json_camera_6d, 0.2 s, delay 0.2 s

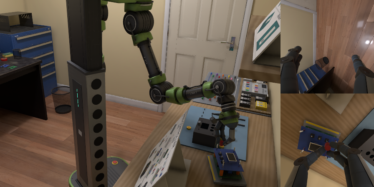R 359 205 1116, -6 90 44, -35 -43 83, 4, tips 0 -12 145, 12 14 147, -12 5 145. L -443 -101 2275, 16 41 90, -28 89 -36, 126, tips 0 75 145, 12 -74 147, -12 -74 147. Base. Camera 1620, 3 -91 -41
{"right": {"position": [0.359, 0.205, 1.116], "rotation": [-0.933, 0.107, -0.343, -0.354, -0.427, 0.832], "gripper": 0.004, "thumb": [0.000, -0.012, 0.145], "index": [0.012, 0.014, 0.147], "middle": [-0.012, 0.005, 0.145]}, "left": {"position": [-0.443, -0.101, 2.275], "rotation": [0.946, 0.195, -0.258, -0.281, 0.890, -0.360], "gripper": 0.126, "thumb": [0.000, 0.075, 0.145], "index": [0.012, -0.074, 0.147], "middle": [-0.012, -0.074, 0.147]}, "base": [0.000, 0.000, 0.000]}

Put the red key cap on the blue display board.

{"right": {"position": [0.358, 0.251, 1.076], "rotation": [-0.941, 0.091, -0.325, -0.332, -0.427, 0.841], "gripper": 0.000, "thumb": [0.000, -0.008, 0.144], "index": [0.012, 0.008, 0.145], "middle": [-0.012, 0.004, 0.145]}, "left": {"position": [-0.443, -0.101, 2.275], "rotation": [0.946, 0.194, -0.258, -0.281, 0.889, -0.361], "gripper": 0.126, "thumb": [0.000, 0.075, 0.145], "index": [0.012, -0.074, 0.147], "middle": [-0.012, -0.074, 0.147]}, "base": [0.000, 0.000, 0.000]}
